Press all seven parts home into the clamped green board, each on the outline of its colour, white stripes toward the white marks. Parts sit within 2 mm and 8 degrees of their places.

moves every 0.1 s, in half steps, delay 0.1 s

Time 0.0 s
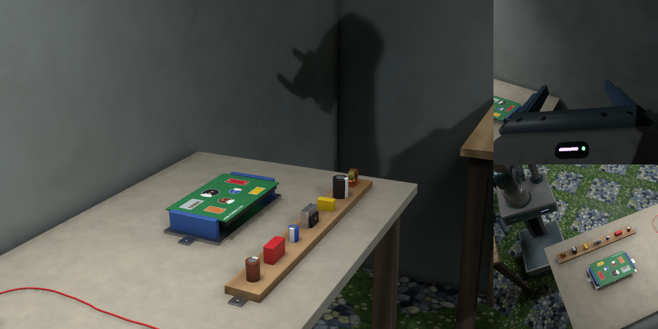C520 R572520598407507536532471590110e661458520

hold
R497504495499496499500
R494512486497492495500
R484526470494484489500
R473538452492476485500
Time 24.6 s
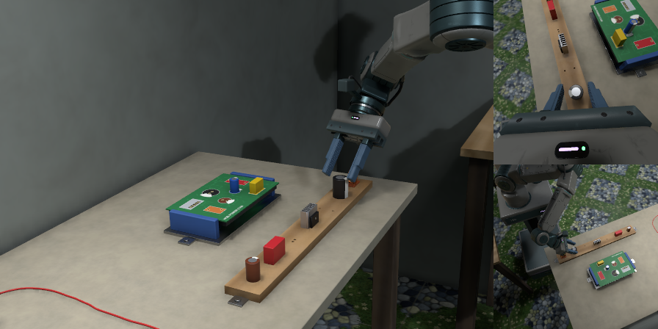C520 R540612529456577453427500568047e578530477

R500514500
R501506501
hold
R500500500500500500460
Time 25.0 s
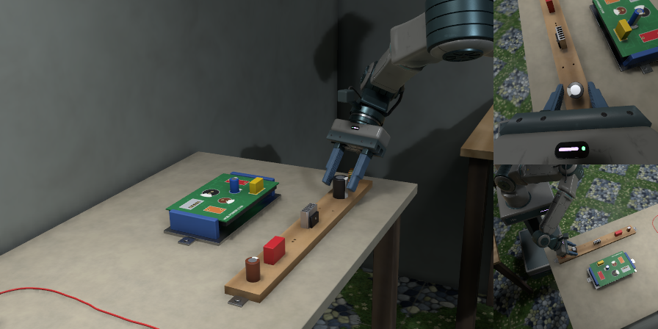C520 R540615529456577453427500568047e578532477

R500500500500500500460
R500500500500500500465
hold
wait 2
Re502480507
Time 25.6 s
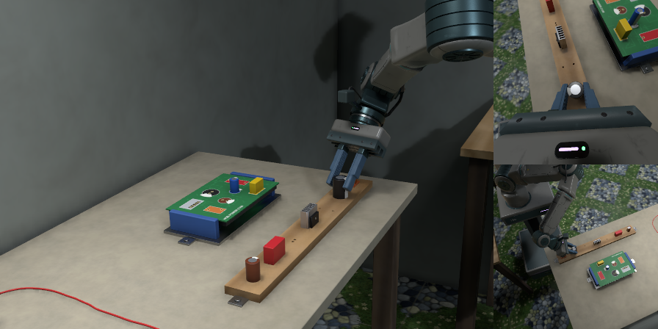C520 R540615529456577453427500568028e578532477

Re503450530
Re506430545
Re509426550
R501500499e512428556
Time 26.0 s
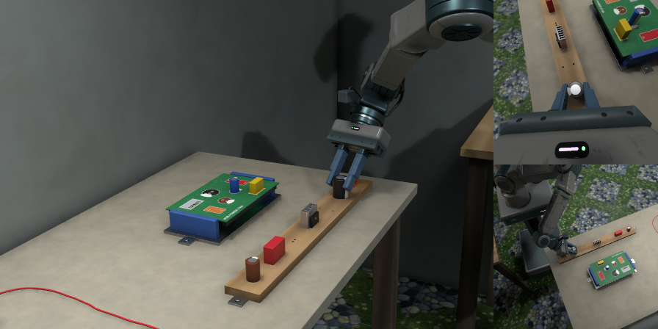C520 R540615529456577453427500568028e579518486

R501500499499498499500e512434562
Re515440561
Re518444561
Re519448563
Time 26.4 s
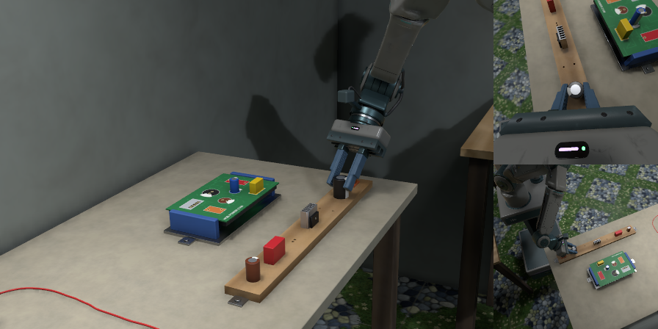C520 R540615529457577452426500568028e582505499

R500502500e518454561
Re519460563
Re521464564
R500500500e522468560
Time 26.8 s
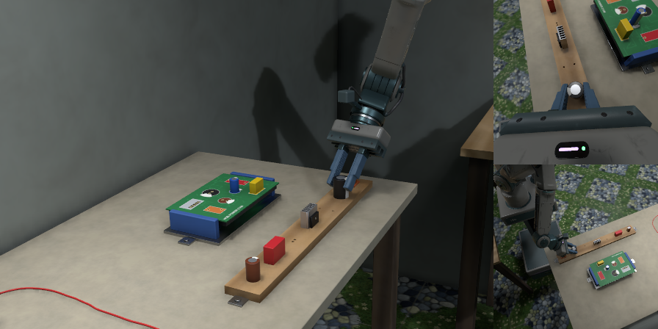C520 R540615529456576453427500568028e587496513

R500492500501500499500e521474537
R500478500
R493456499500506500500
R484438500499514501500
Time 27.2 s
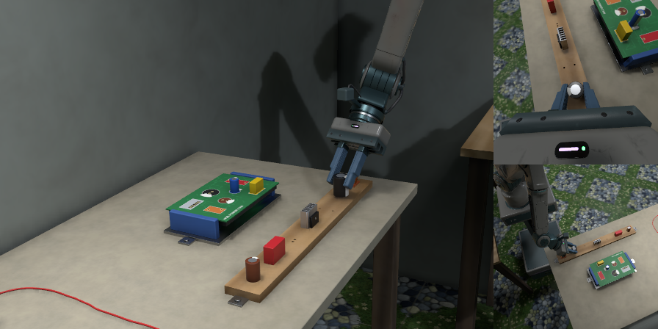C520 R540612529457577453427500568028e592490517

R470430500500522500500
R456434498500532500500
R445452499500538500500
R440472498500538500500e512490468
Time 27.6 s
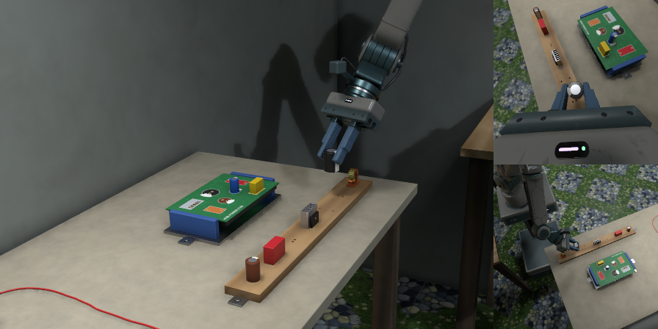C520 R532598528448577463442500581028e601481513

R439488499500538500500
R439498499500538500500
R439500499501538501500
R441500501501538501500
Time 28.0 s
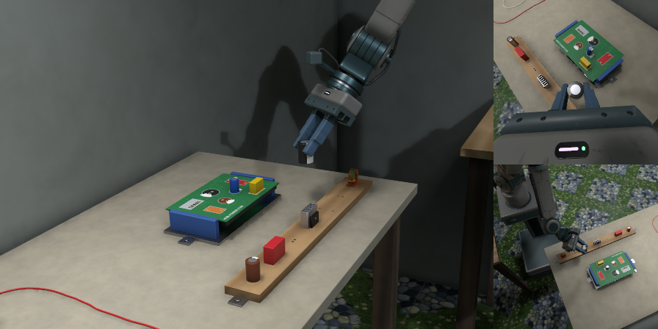C520 R519595528440577479467501595028e600482507

R442500499500538500500
R442500499500538500500
R442498499501538501500
R442498499501538501500
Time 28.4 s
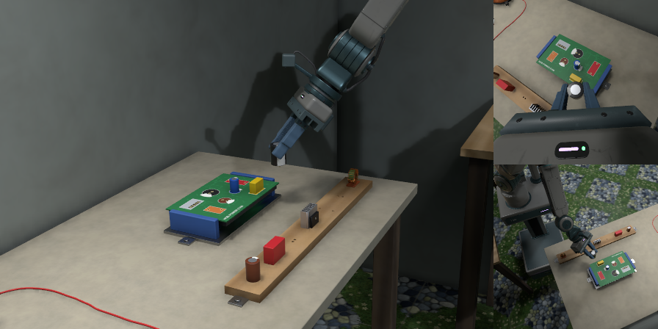C520 R506595528436577497496501600028e597486502

R442500499500538500500
R443502501500538500500
R443500501501538501500
R442496499501538501500
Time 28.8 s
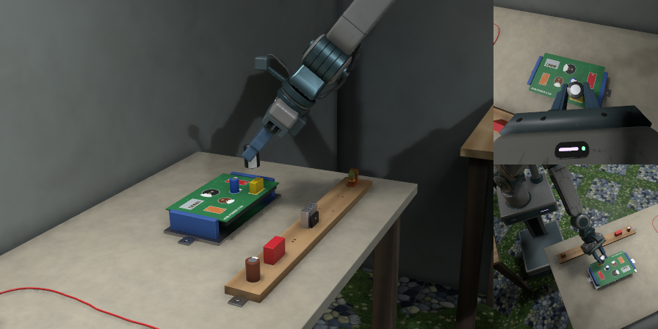C520 R494596527438577516525501597028e592490507

R443498501501538501500
R445502499500538500500
R450512499500538500500
R460522502501536501500
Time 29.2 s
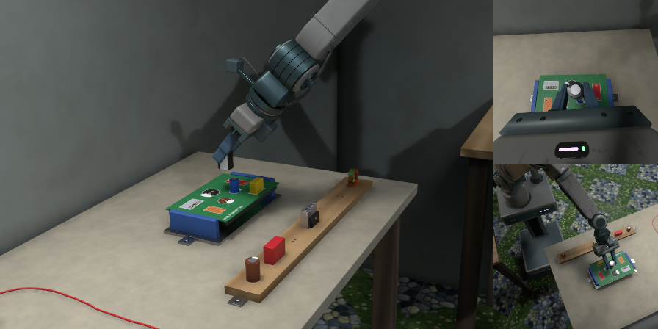C520 R482596527445577533552501585028e584500511

R475528502501528501500
R487528499500518500500
R494522500500510500500
R499514501
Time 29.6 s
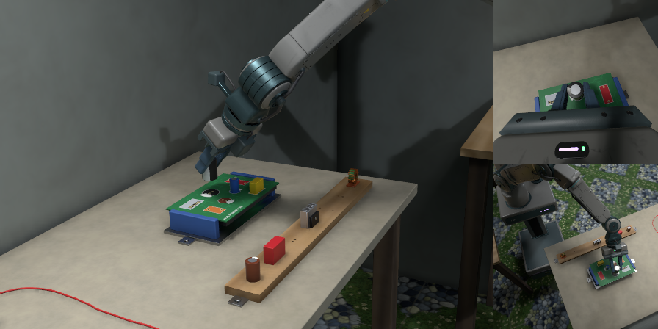C520 R477602527452577543567500574028e578509508

R500506500
hold
hold
hold
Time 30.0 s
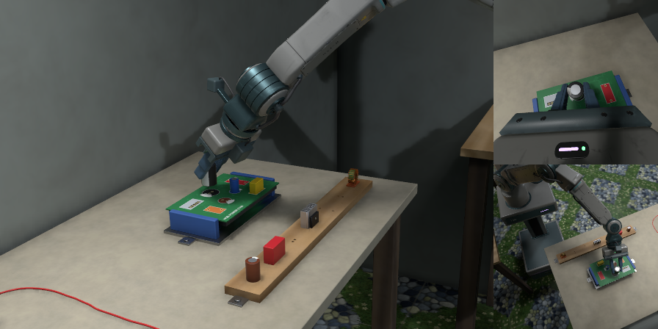C520 R477604527452576543568500574028e578510507

R503506503
R504512504500502503500
R503514503
R501512501
R501510501
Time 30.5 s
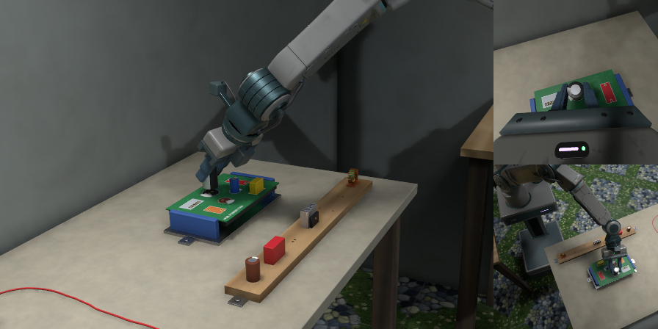C520 R477606528452576544568501573028e578511506

R500508500
R500514500
R500520500
R500530500
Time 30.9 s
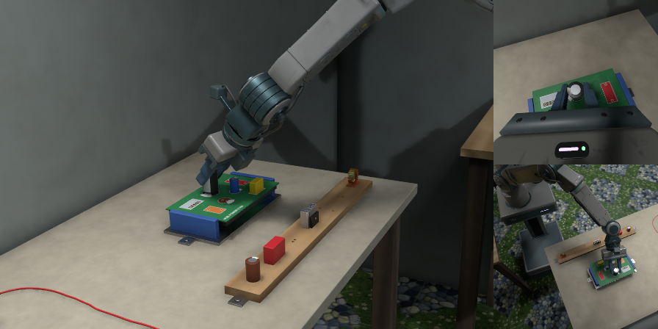C520 R477607528451575544568501573028e577512506

R500538500
R500536500
R500530500
R500518500
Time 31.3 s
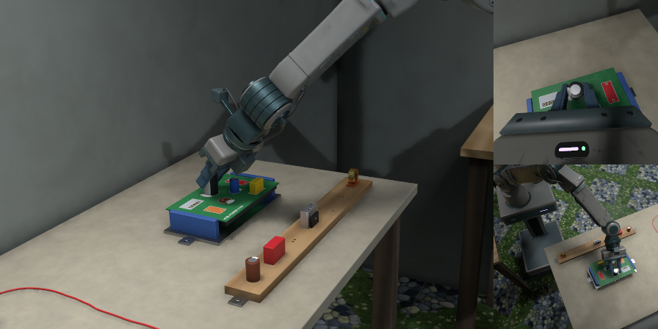C520 R477608528451575545568501573028e577513505

R500506500
R500504500
hold
hold
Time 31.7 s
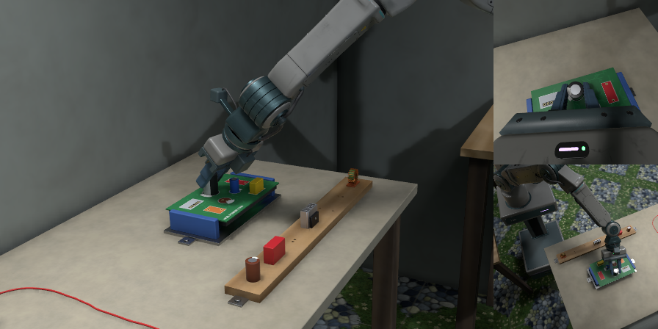C520 R477608528452576544568501573028e577512506

R501504501500500500510
hold
R500502500
hold
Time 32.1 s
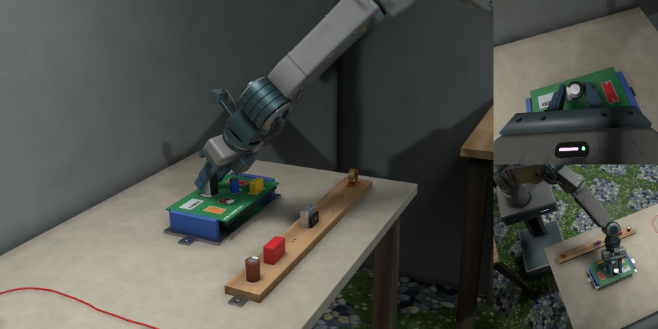C520 R477609528452575544568501573038e577512506

hold
hold
R500488500500498500500
R500478500500496500500
R501468499500494500500
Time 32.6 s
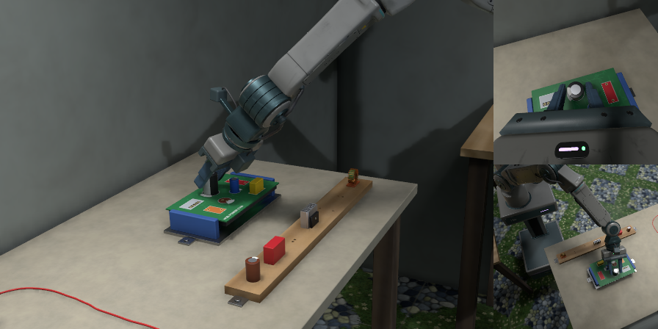C520 R477607528451576544567501574038e578511506

R504464496500492500500
R518474489500492500500
R536488481500492500500
R557498465501492501500
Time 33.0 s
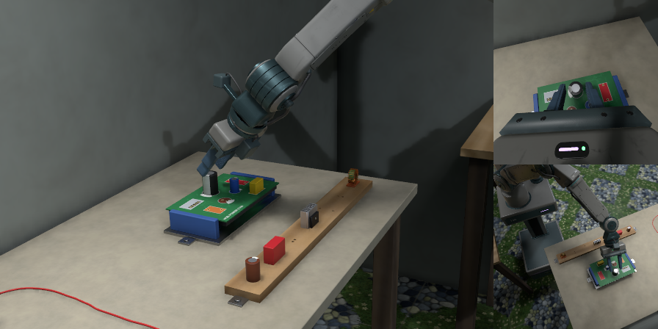C520 R480601526449576541563501577038e580505507

R577500453501492501519
R589502448500492500500
R592504448501492499500
R595514448501492499500
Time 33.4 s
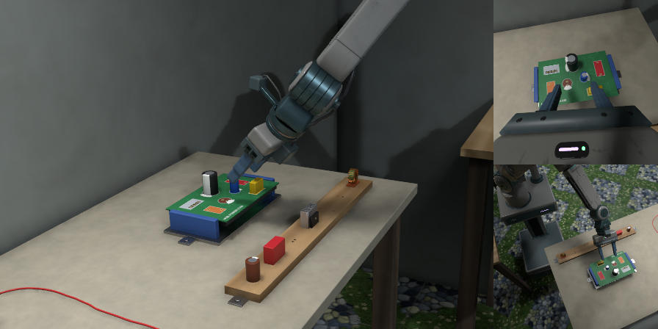C520 R499602515445575538557501582057e592493493

R593524446500492500500
R586530451500492500500
R577530456501492499500
R556522470
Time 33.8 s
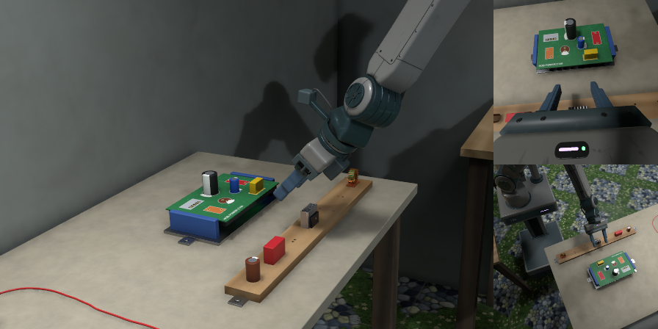C520 R518607503443574534551500586057e601490480

R534514482500498500500
R516508491500498500500
hold
hold
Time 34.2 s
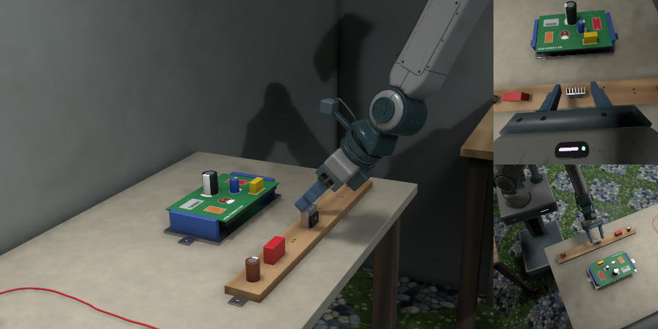C520 R522609501442574534550500587057e602489479

hold
R497518500499502501500
R497534500
R497536500
R499526501
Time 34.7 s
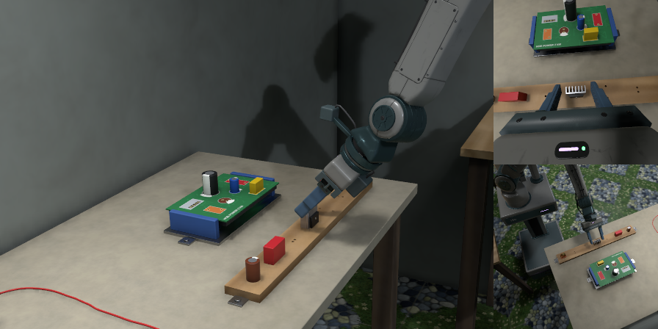C520 R522614501442574534551501586057e598493479

R500514500e493512493
R500506500
hold
hold
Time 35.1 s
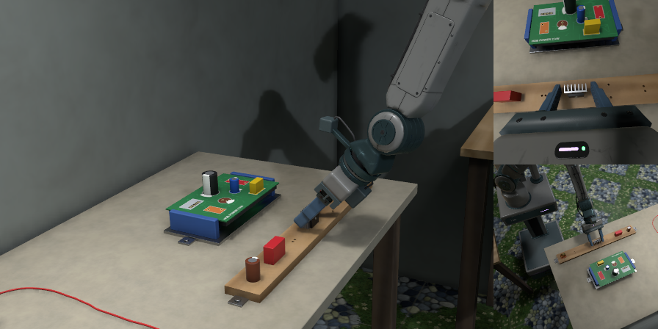C520 R522617501442574534551501586057e597495478

R500500500500500500460
R500500500500500500460
R500500500500500500460
R501500501500500500490
R501500501500500500490
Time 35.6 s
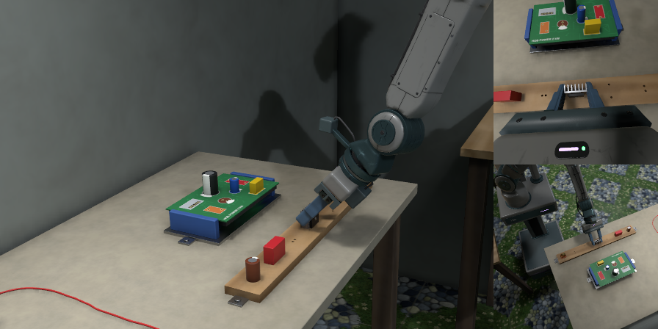C520 R522617501442574534551501586039e597495478

R500500500500502500490
R500500500
hold
hold
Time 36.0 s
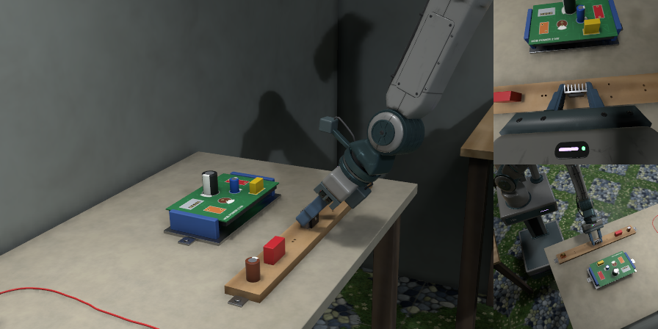C520 R522617501442574534551501586039e597495478

hold
hold
R500488500
R499476501
R489456504500498500500
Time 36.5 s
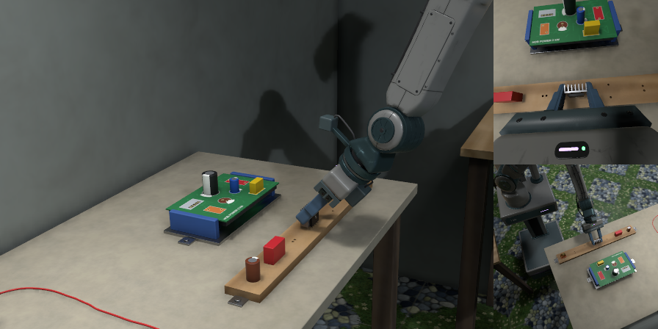C520 R522614501442574534551501586039e599493478

R473442506
R448444513
R427458519
R409478524
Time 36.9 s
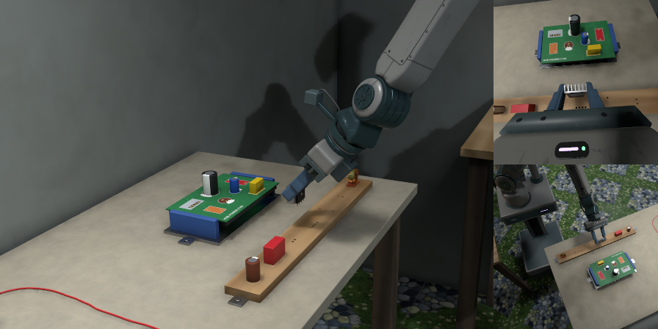C520 R511603503442574534551500586039e600490480

R404492524
R401498524
R401498524
R401500524501498501500
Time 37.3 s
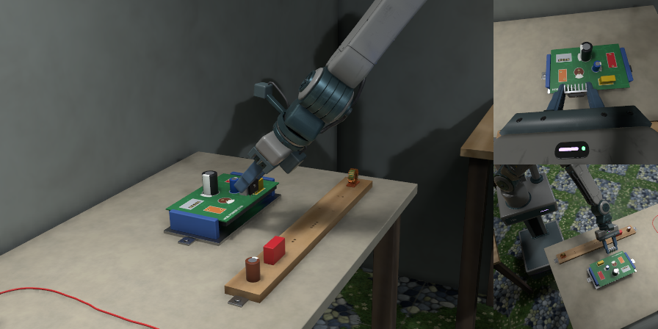C520 R490602509443575534551500586039e588498493

R404500524
R413502522
R427504519499498501500
R453508511
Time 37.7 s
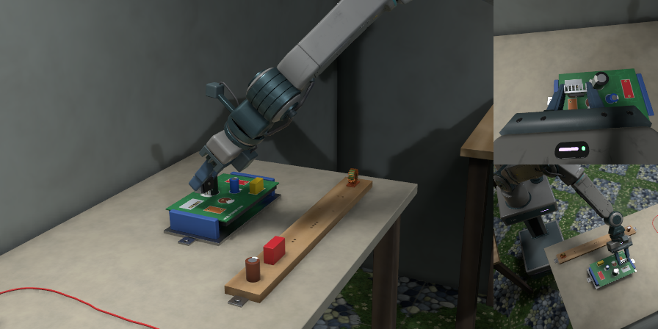C520 R472603514442575534551500586039e578510504

R476514506
R492512501501498501500
R499508499
hold
